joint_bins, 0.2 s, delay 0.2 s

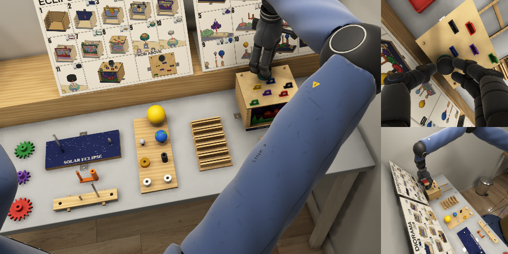R joints 112 19 -120 73 -75 26 -35, 935 -138 157, -1 0 -100, -100 5 1, 29, tips 0 -27 176, 15 25 178, -15 25 178. Torso joints 555. Base. Camera 52 -385 1096, 50 30 -81, 44 -90 -6

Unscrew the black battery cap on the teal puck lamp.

124 130 137 127 121 121 200 49 128 128 128 128 128 128 128 128 128 128 128 128 128
